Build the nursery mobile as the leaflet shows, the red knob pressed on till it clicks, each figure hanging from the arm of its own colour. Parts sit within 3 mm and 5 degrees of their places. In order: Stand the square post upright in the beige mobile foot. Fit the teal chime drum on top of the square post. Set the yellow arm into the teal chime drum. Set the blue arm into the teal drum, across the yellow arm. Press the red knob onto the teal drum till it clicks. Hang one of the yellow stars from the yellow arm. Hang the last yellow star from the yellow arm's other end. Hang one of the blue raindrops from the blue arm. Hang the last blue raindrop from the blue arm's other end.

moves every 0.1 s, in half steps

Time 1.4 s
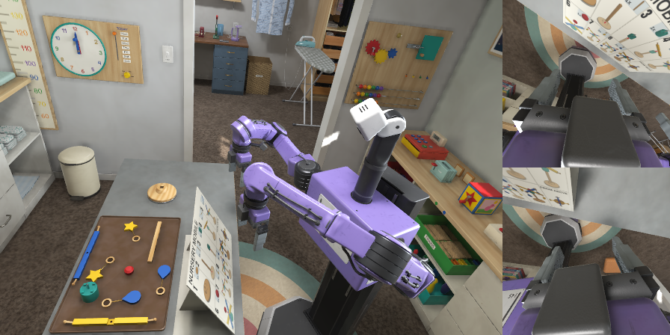C534 R510683495500600500455500589094e549665560 L521674411500600500455500589094e585624356

R500504500 L500502500
R500500500 L500498500
R500490500e497484499 L500488500e501482502
R500474500e500468500 L500472500e503466501
R500456500e497452499 L502454499e503450501
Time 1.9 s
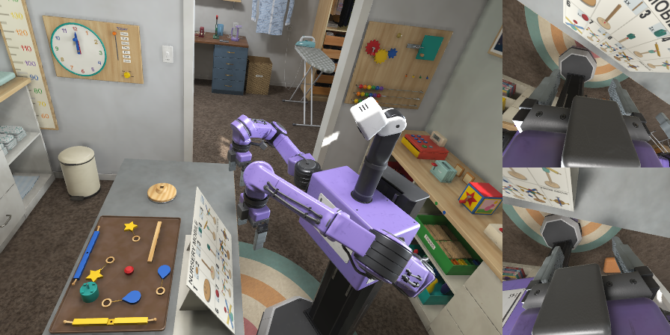C534 R510682495500600500455500589094e548664560 L521672411500600500455500589094e585622357

R503440501e495444497 L502438499e503440503
R503434501e492440496 L502434499e504436505
R502438499e495440497 L500436500e503436503
R500440500e495440497 L500440500e503436503
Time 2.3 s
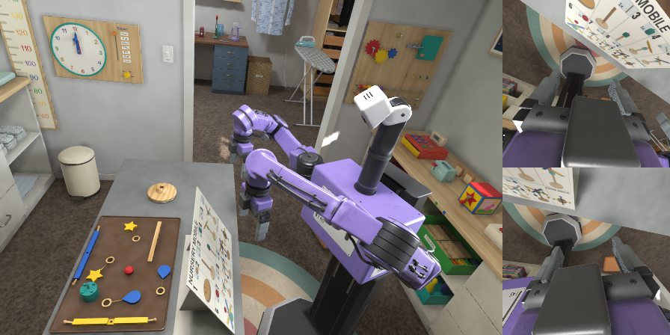C534 R510672495500600500455500589094e548655560 L521662411500600500455500589094e585613357

R500444500e497440499 L500442500e503438501
R501444502e497440499 L500444500e503438501
R501446502e500440500 L502444499e503438501
R501446502e500440500 L502444499e503438501
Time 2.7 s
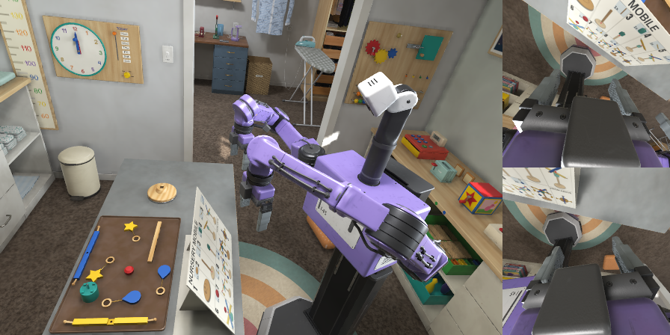C534 R510662495500600500455500589094e548646560 L521653411500600500455500589094e585604357

R500446500e500440500 L502444499e503438501
R500446500e497440499 L500444500e501438502
R500452500e503440501 L500450500e500440500
R500464500e505446503 L500462500e499448498
